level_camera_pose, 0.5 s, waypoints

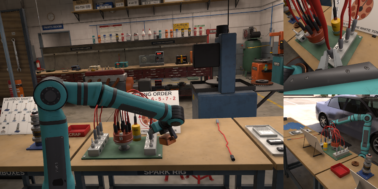R 21 466 1108, -51 59 62, 77 0 63, 17. Base. Camera 598, -2 22 97, 100 7 0
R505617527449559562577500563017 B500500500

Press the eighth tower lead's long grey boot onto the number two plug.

R505623527449559562577500563000
